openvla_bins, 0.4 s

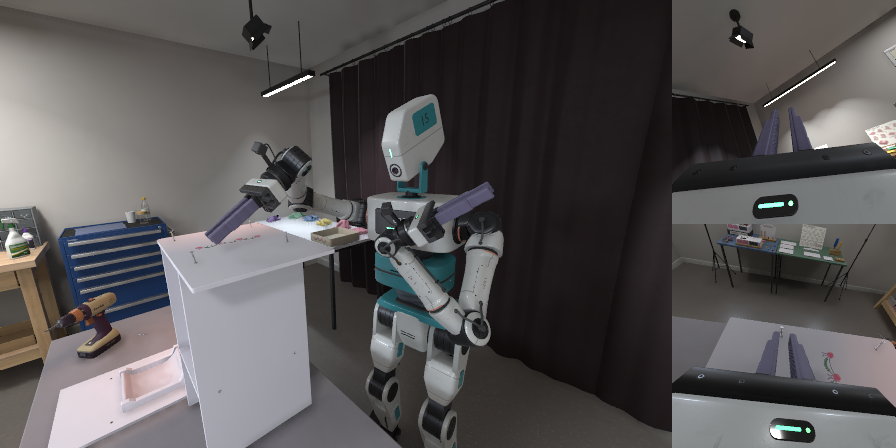R -257 25 594, -62 69 -38, -63 -15 76, 18. L 306 -66 574, 65 -44 -61, -42 46 -78, 18. Base. Camera 703, -3 -98 -22

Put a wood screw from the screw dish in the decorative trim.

127 128 129 128 128 128 36 127 128 128 128 128 128 37 105 129 106
